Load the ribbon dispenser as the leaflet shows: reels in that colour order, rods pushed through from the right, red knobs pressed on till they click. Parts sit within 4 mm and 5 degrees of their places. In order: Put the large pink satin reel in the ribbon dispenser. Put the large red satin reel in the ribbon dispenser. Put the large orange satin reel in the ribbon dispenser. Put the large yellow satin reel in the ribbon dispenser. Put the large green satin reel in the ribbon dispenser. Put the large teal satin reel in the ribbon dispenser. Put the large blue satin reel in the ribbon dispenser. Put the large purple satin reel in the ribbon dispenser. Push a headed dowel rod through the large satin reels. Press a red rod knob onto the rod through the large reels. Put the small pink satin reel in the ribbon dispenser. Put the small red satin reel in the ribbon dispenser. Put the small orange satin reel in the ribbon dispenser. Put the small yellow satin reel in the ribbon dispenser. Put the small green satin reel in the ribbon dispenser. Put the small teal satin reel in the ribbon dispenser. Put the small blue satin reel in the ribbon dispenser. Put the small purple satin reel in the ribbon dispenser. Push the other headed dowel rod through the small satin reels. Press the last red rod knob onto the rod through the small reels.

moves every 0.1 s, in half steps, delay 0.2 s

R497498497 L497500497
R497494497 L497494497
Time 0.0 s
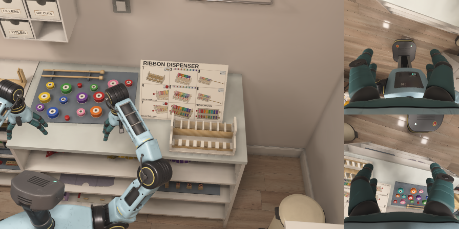C551 R457812478500600500402500480112t519434631i519566631m481566631r481434631e492788417 L368804471500600500598500520112t519566631i519434631m481434631r481566631e338782409

R497482497e498484501 L497482497e501484502
R499464498e498466501 L499464498e501466502
R499446498e498448501 L500446497e503450503
R500430497e494440502 L499432496e505444506
R499430496e494438502 L499430496e505444506
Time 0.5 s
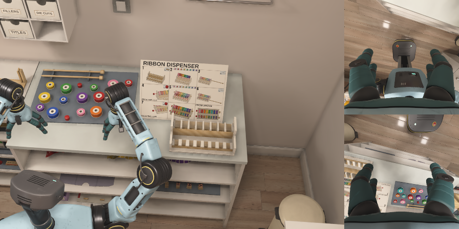C551 R457810478500600500402500480112t519434631i519566631m481566631r481434631e492786417 L368801471500600500598500520112t519566631i519434631m481434631r481566631e339780409

R497434497e497440503 L497436497e504444505
R497440497e498442501 L499440498e500444503
R497442497e498442501 L499442498e500442503
R499442498e498442501 L497442497e498442501
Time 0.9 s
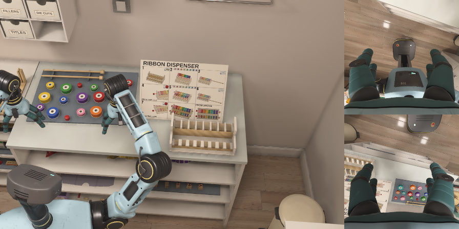C551 R457800478500600500402500480112t519434631i519566631m481566631r481434631e491776417 L369791471500600500598500520112t519566631i519434631m481434631r481566631e339771410

R499446498e501444502 L497448497e496442498
R497460497e506452501 L497460497e493446495
hold
hold
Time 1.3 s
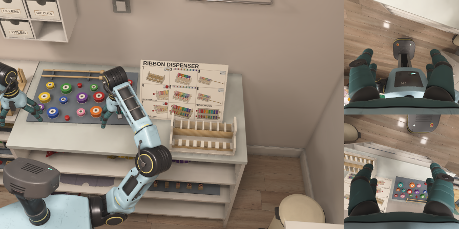C551 R457791478500600500402500480112t519434631i519566631m481566631r481434631e491767417 L369782471500600500598500520112t519566631i519434631m481434631r481566631e339762410

hold
hold
hold
hold
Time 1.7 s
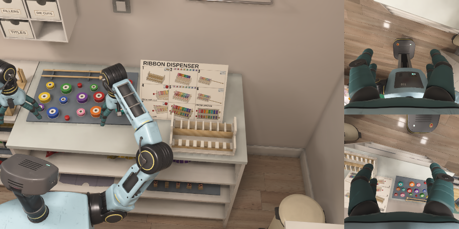C551 R457788478500600500402500480112t519434631i519566631m481566631r481434631e492764417 L369780471500600500598500520112t519566631i519434631m481434631r481566631e338758409

B504496495
B511490485
B519481473
B527473462
B534466453
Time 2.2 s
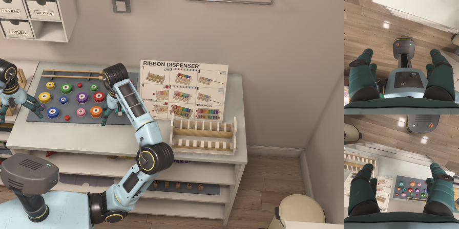C551 R460788478500600500402500482112t519434631i519566631m481566631r481434631e494764418 L371779473500600501598500518112t519566631i519434631m481434631r481566631e340758413

B539461445
B542456439
R502498496 B545453436
B546452434
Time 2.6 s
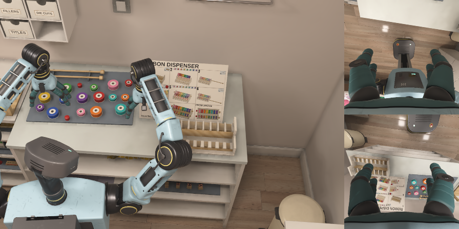C551 R485788486500600500400500495112t519434631i519566631m481566631r481434631e510764421 L396780493500600500600500505112t519566631i519434631m481434631r481566631e357758436

B546452434
B544454436
B541457441
B536463448
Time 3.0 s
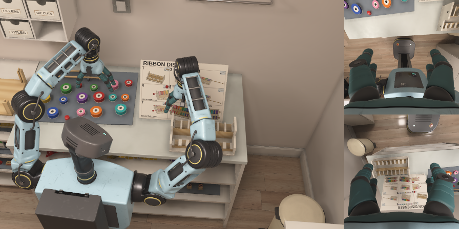C551 R522788490500600500401500515112t519434631i519566631m481566631r481434631e534764421 L436780514500600500599500485112t519566631i519434631m481434631r481566631e387758466

B530469457
B524477467
B516485478
B507493490
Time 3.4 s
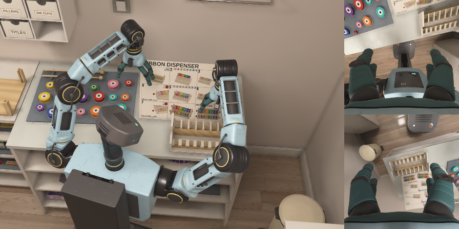C551 R553788488499600500405499530112t519434631i519566631m481566631r481434631e553764417 L472779525500600500595500470112t519566631i519434631m481434631r481566631e415758485

hold
hold
hold
hold
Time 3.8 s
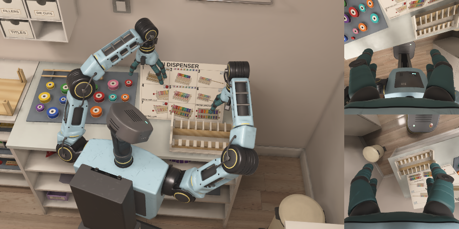C551 R560788486500600500406500534112t519434631i519566631m481566631r481434631e558763416 L481779527500600500594500466112t519566631i519434631m481434631r481566631e422757489

hold
hold
hold
hold
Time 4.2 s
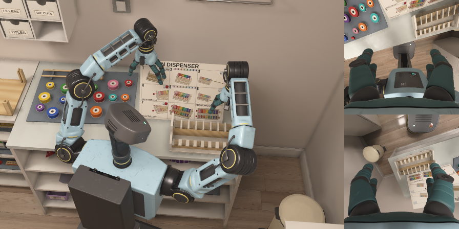C551 R560788486499600500406500534112t519434631i519566631m481566631r481434631e558764416 L481780527500600500594500466112t519566631i519434631m481434631r481566631e423758489

hold
hold
hold
hold
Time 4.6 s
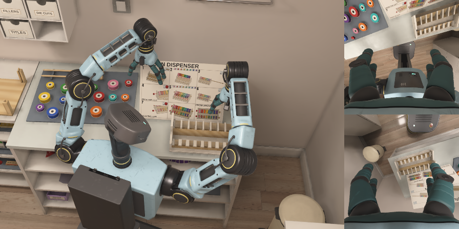C551 R560788486500600500406500534112t519434631i519566631m481566631r481434631e558764416 L480779526500600500594500466112t519566631i519434631m481434631r481566631e422758489

hold
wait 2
L490508510502498499500
L483520524504498499500e474504521
L468540547507496499500e452510542
